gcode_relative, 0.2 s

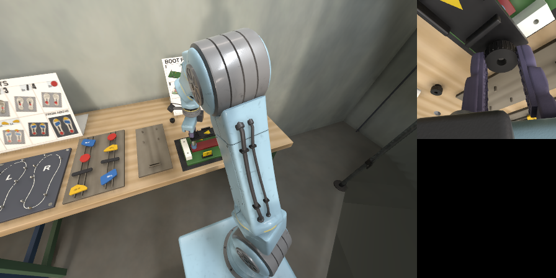R 501 52 984, 0 0 -100, -87 49 0, 26. Camera 15 158 1448, 65 -23 -73, -34 -94 0

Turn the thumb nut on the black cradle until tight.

G91 G1 X-3.1 Y-3.1 Z-0.1 A0.0 B0.0 C-23.7 S0.0
